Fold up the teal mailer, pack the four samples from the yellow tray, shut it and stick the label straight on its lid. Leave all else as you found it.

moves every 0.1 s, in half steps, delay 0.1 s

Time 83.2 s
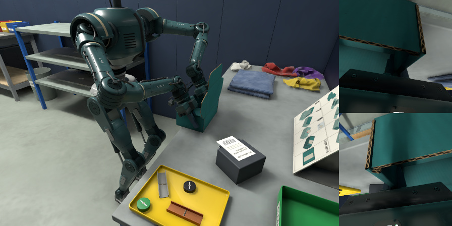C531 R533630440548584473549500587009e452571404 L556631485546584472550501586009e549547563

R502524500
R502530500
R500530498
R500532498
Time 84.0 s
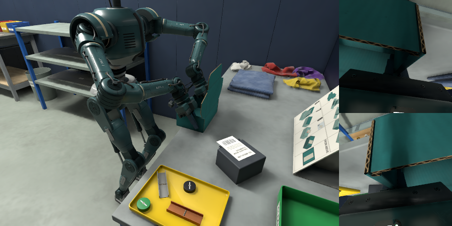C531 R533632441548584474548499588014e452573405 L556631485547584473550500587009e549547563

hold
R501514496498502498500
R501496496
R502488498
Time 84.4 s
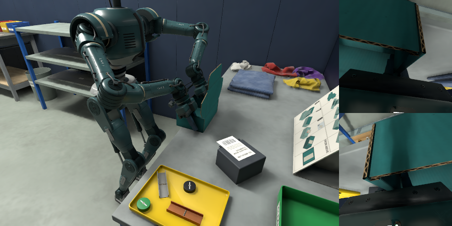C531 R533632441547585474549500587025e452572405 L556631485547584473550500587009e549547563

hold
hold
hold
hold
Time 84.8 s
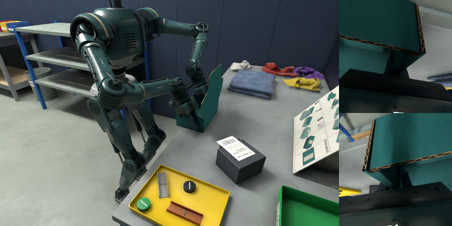C531 R533631441548584473549500587025e452572405 L556631485547584473550500587009e549547563

R500500500
R500492500
R500458500
R500420498500500500474e507460484
R492404491503500506500
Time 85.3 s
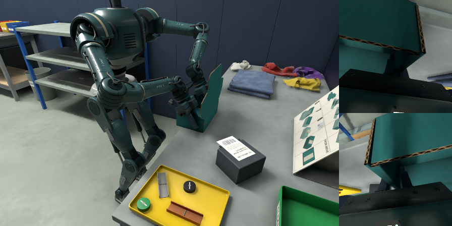C531 R533625441548584473549500587025e453568403 L556631485547584473550500587009e549547563

R480412481506502511500 L500498500
R463436462510502519500 L502480502
R446456441513502528500 L509470515
R433468423514504534500 L516484523
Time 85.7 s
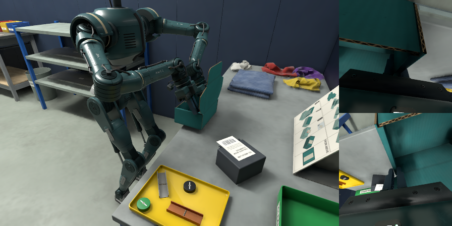C531 R529609438541589481548497588009e449560398 L554626481544584467553506584010e549545563

R426472406511506537500 L527504534
R515508514492500491500 L505508507500498500500
hold
R519508525
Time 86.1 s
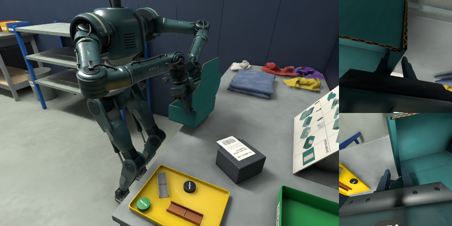C531 R526608438538592488546493589014e447561398 L552624480543583465554507584019e549545564

hold
hold
hold
hold
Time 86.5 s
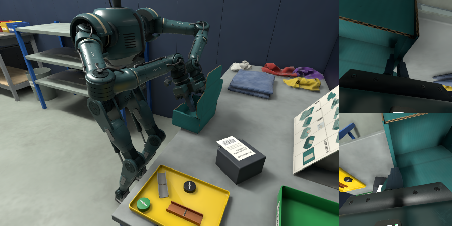C531 R527608437538591485547495588000e448561398 L553624480544583466554506584009e549545563

hold
hold
hold
hold
R470488467507502515500
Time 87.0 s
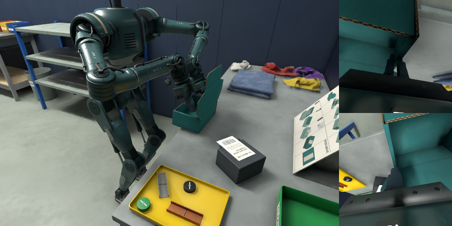C531 R527608437538591485547496588000e448561398 L553624480544583467554505584009e549545563

R439476434514502530500e452462472 L500498500500500500500
R426468416515502536500e444454470 L500486500501498496500
R426468418515502536500 L498474502501496492500
R426466418515502536500 L499470504500494490500
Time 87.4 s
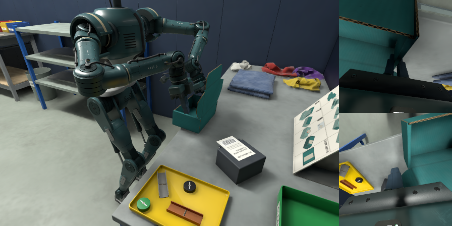C531 R515603424518598492548498588000e437553392 L553622480546583467553504585009e549544563

R429468424514502534500 L499472504502494491500e500482488
R454480451510502521500 L500482500501496494500
L500492500
hold
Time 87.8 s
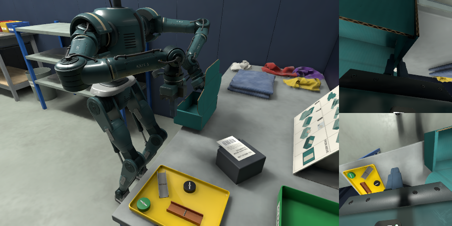C531 R504598411500600500550500587000e431549390 L553618481552580470550500586009e549542561

hold
hold
hold
R500500500 B504501500
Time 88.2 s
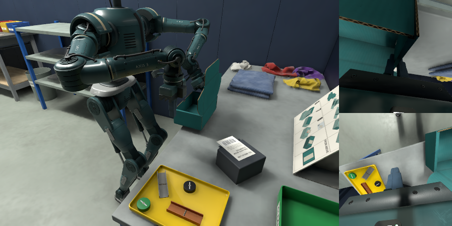C531 R504598411500600500550500587000e432550390 L552617481552580470550500586009e549542561

B515503500
R502500500500500502500 B531505500
B545507499
B553509499
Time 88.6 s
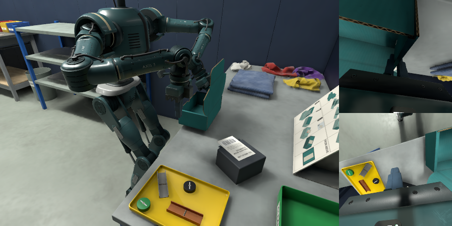C531 R514598408499600500550501587000e443550387 L563617477552580470550500586009e560542558

B554509499
R498500500 B549508499
B539506499
B525504500
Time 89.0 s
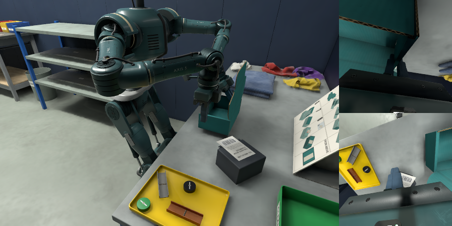C531 R535598401499600500550501587000e462550380 L584618470551580470551500586009e580542551

hold
hold
hold
hold
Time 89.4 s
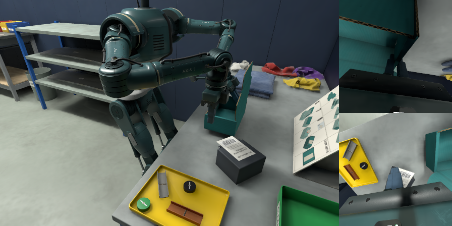C531 R536598400499600500550501587000e465550380 L585617470552580470551500586009e582542550

hold
hold
hold
L529504503500498502500
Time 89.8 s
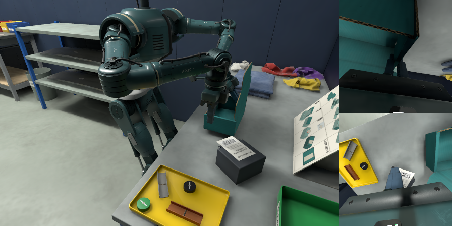C531 R536598400499600500550501587000e465550380 L585617470551580470551500586009e582542550

L558510504499496504500
L572512505499496506500
L566514504499498506500e501500514
L541522503e500502500
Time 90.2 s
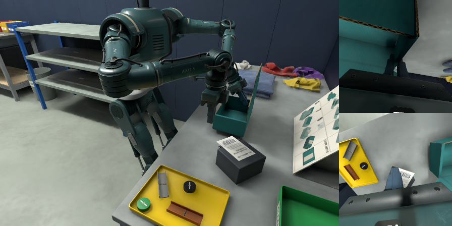C531 R537598400499600500550501587000e465549380 L599620470549582471549502587009e583542553

L514528501e499512496
L500520500
L500506500
hold
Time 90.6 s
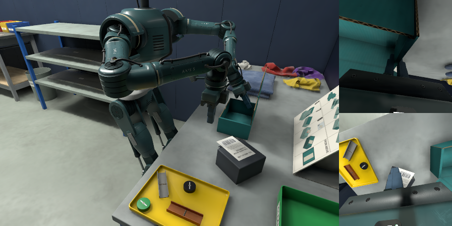C531 R537598400499600500550501587000e465550380 L601624471549582471549502587009e583544553

hold
R462510472495524497540 L500500500500500500519
R425522447493548495540
R406526432491560494540
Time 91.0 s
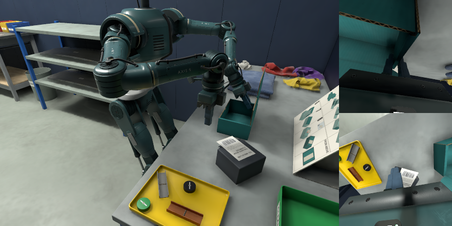C531 R529600395501600497564502577000e455549379 L601624471549582471549502587023e583544553

R408524433491560494540 L498492500
R408524433491558494540 L500456502
R409526435491558496540 L501416504500504500516
R409532437491556496540 L499410516500524500500e500440557
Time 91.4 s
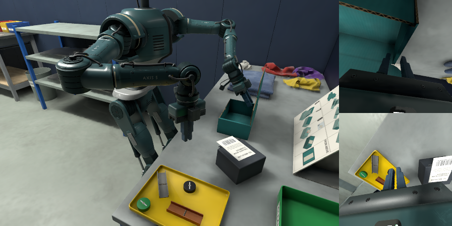C531 R510606380502599490591502542016e434545380 L601615471549582470550502587036e583539556

R416542440493554495500 L500428533500546498500e495444582
R432564451493544495500 L500446543498562498500e487454604
R453580466495530497500 L496460547498568498500e478462604
R474558482498516498500 L496470543500564498500e475462586
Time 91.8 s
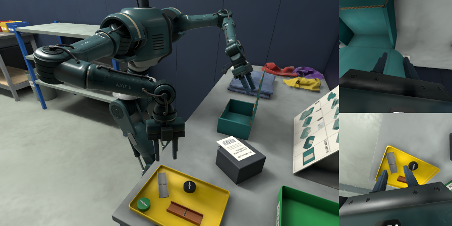C531 R496619370502599485599500511047e423541383 L600602479534580451580502560044e580529575

R491520494 L497470539500556498500e475460564
L498474535498552498500
R500500500 L501476528498548498500e482502548
L504478522498546498500e489532539
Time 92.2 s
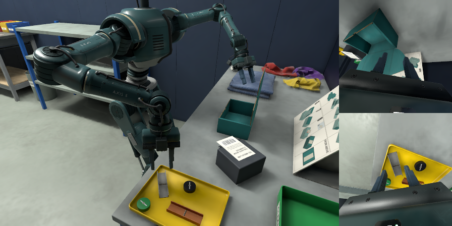C531 R494621369502599485600500509047e423541384 L600596487515579440597501526044e575524587

L507480517500548498500e493544530
L525478504500554498500e505552503
L544474486498562498500e519552468
L554474474496564499500
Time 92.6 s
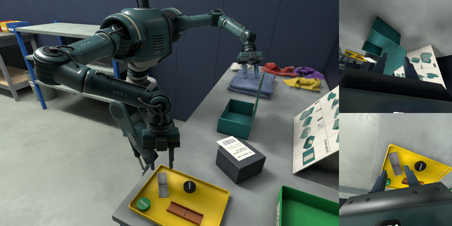C531 R494621369502599485600500509047e423541384 L606591488494578438599499489044e576535588

L556474471495562497500
L549476477495554497500
L528486487498532498500
L509496496
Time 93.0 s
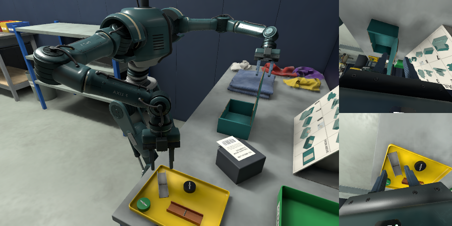C531 R494621369501599485600500509047e423541384 L616587483472576442588497454044e582539571

L502500502500500498500
L500500502
hold
hold
R501516492
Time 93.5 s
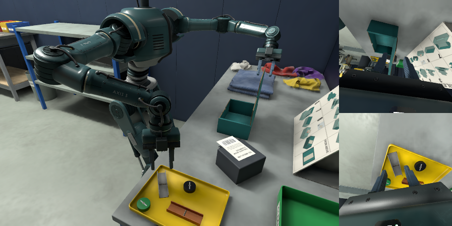C531 R494621369502599485600500509047e423541384 L616587483472577442588497453044e582539571

R500540480
R500552476500498500500
R500548480
R500540488
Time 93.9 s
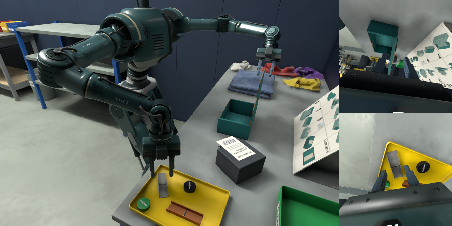C531 R495629365502599485600500510047e426544383 L616587483472577442588497453044e582539571

R501534496
R500522500
hold
hold
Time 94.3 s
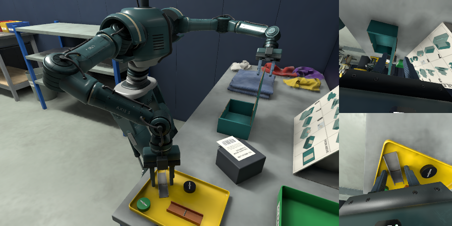C531 R495635364502599485600500510047e427546382 L616587483473577442588496454044e582539571

R500502500500500500468
hold
hold
hold
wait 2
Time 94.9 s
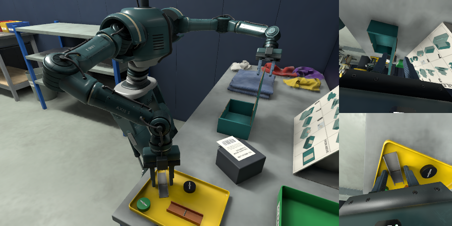C531 R495635364502599485600499510037e427546382 L616587483473577442588496454044e582539571

hold
hold
hold
R500476500
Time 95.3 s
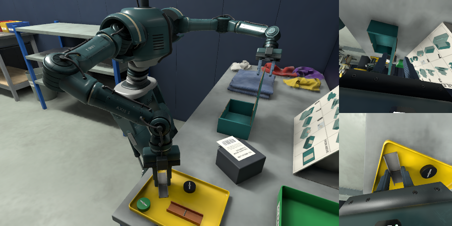C531 R495635364502599485600499510030e427546382 L616587483473577442588496454044e582539571

R500438500
R500438500
R498470500
hold
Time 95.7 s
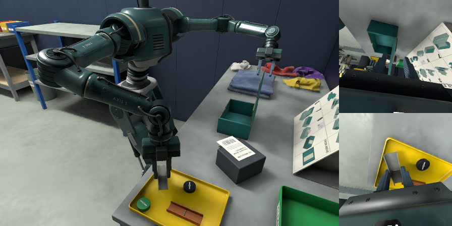C531 R494625364502599484600500510030e424543383 L616587483472577442588496454044e582539571

hold
R517454517500492500500
R537412538500482500500
R560416560500476500500
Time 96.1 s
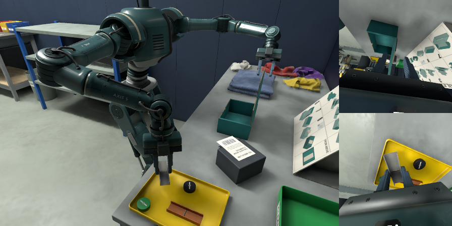C531 R498616368503599485599499516030e424542383 L616587483473577442588496453044e582539571

R575448576500476502500
R585476584500476502500
R590488589500476500500e588532482
R588496592500476500500e597530486
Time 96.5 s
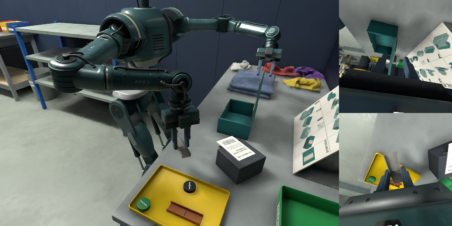C531 R515609385505599485594500533030e438548380 L616587483473577442588497454044e582539571

R590496591500476498500e602530493
R590496591502474500500e606530501
R590496591502474500500e612526510
R588496592500476500500
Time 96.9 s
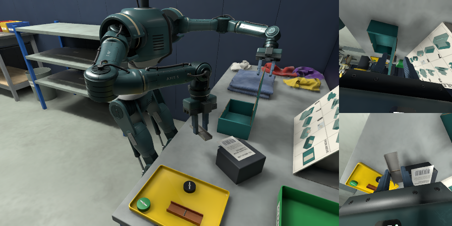C531 R533608405507599487587500550030e461554380 L616587483473577442588496454044e582539571

R588496592500476498500
R588496592500476498500
R588496590500476498500
R588496592500476500500e605502552
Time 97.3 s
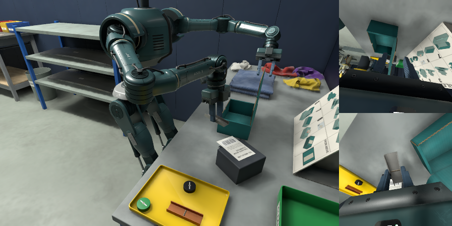C531 R552607424510599488576500564030e485558388 L616587483473577442588496454044e582539571

R588496592500476500500
R588494590500476498500
R586496590502476498500
R588496590502476500500
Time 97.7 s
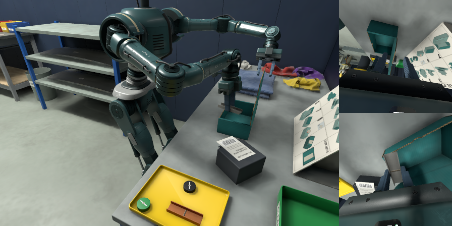C531 R570607444512599490564500577030e505558402 L616587483473577442588497454044e582539571

R588498592500476500500e579486589
R585510588500476498500
R577530577502480498500
R552570549502486498500
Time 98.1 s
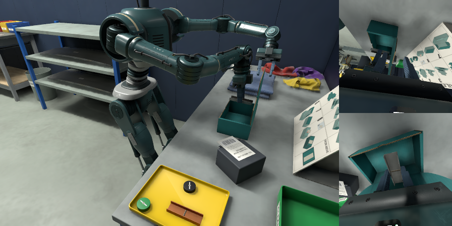C531 R588609463513599492550500586030e520556422 L616587483473577442588496454044e582539571

R524602520
R506604501
R501588496
R500564498500500500500e496522513
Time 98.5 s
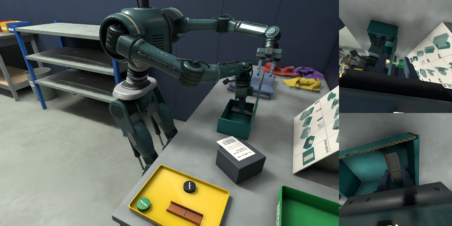C531 R591629466514599493548500588030e520566430 L616587483473577442588496454044e582539571

R498546498
R500524498
hold
hold
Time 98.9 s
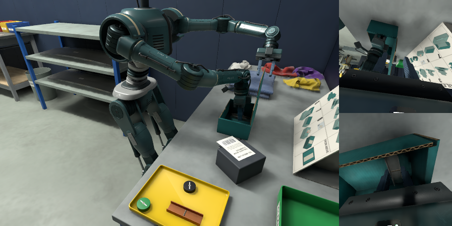C531 R591635466514599493548500588030e520567431 L616587483473577442588496454044e582539571

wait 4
R498502500
hold
hold
hold
R500502500500500500514
R500502500500500500512
hold
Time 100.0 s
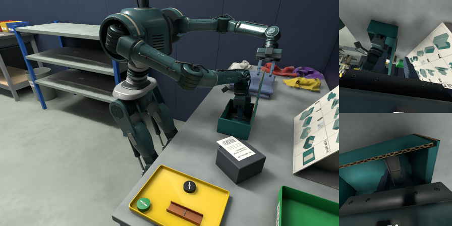C531 R591635465514599493548500588038e520568431 L616587483473577442588496453044e582539571

hold
R500472502
R500420502
R499380494500500500509
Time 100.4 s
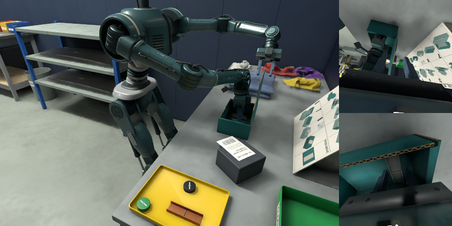C531 R591631466514599493548500588042e520565429 L616587483472577442588497454044e582539571

R491372485e503442463
R475400462e488452443
R450446428e460476416
R433482400
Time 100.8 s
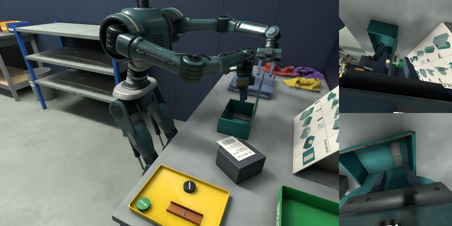C531 R587608460514599493548500588051e517556416 L616587483472577442588497454044e582539571

R425498390
R423504390
R423504390500498502500
R425504390e405492426
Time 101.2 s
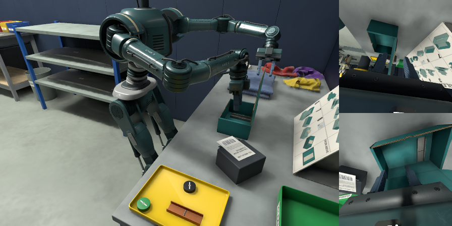C531 R572607437514599493548499588051e499557396 L616587483472577442588497454044e582539571

R423506390e403486435
R423504392
R423504392
R425504392
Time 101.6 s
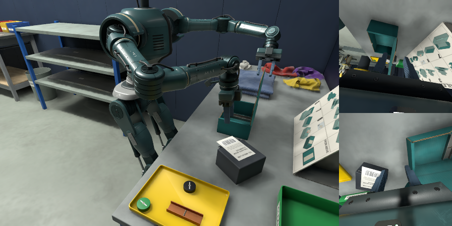C531 R556608414514599493547499588051e477554384 L616587483472577442588497454044e582539571

R425504392
R425504392498498500500
R428502393
R425504392
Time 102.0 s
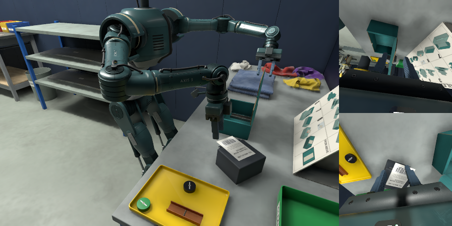C531 R540608391514599493546500589051e456551379 L616587483472577442588497454044e582539571

R425502392e422476498
R426502394e429472501
R426502394500500500500
R426510394
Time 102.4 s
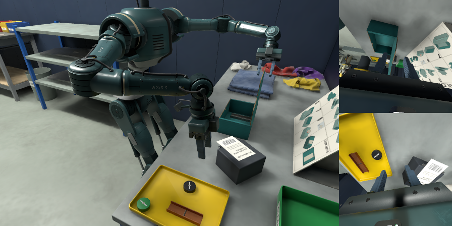C531 R525609368514599493546500589051e441547379 L616587483472577442588496454044e582539571

R428522395
R431542401500498500500
R436562408
R451558432
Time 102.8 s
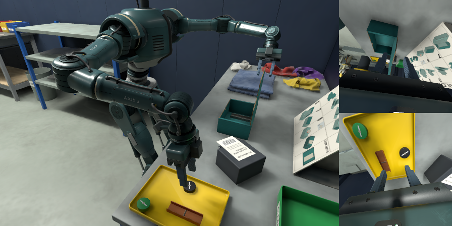C531 R510616346514599493545499589051e435547380 L616587483473577442588496454044e582539571

R478530467
R497506494
hold
hold
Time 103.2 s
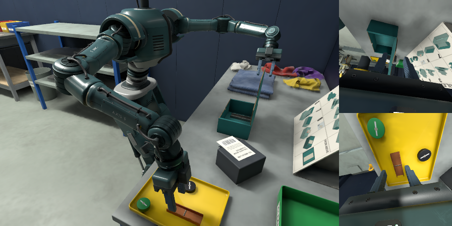C531 R506621339515599493545500589051e435547380 L616587483473577442588496454044e582539571

hold
hold
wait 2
R513522496
R525544493
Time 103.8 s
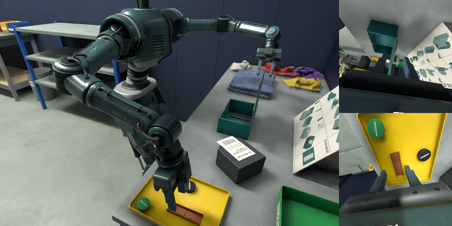C531 R506622339514599493545500589051e436548380 L616587483473577442588496454044e582539571

R525554493500498502500
R517548495
R508540497
R504532499
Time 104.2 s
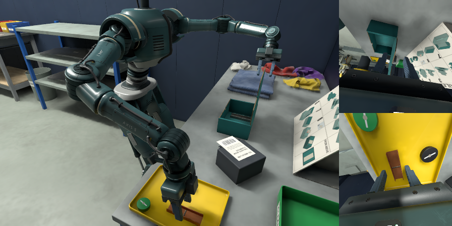C531 R511632338514599493544500590051e443553380 L616587483473577442588497454044e582539571

R500518500
R500506500
hold
R500502500500500500464
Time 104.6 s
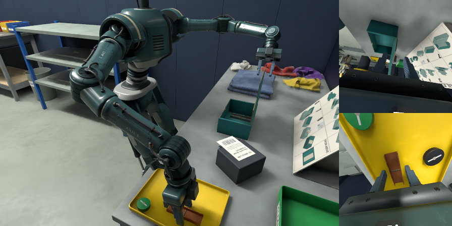C531 R511635338514599493544500590051e444554380 L616587483473577442588496454044e582539571

hold
hold
R498502498
hold
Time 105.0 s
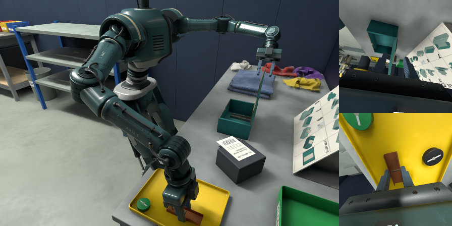C531 R511635338514599493544500590030e444554380 L616587483473577442588496454044e582539571

hold
R498496498
R498464498
R502432500
R502444502
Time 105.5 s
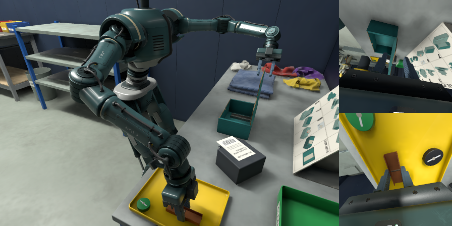C531 R511630337514599493544500590030e442552380 L616587483472577442588497453044e582539571

R500478500
hold
hold
R514454520e492478499
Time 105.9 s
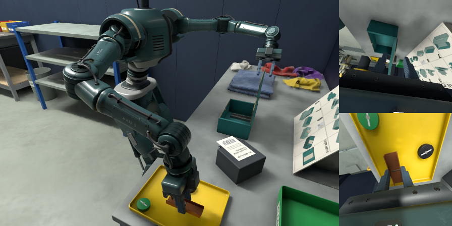C531 R511625337514599493544500590030e441551380 L616587483472577442588497454044e582539571

R528412540
R542414563500502500500
R554448586
R565476598500502500500
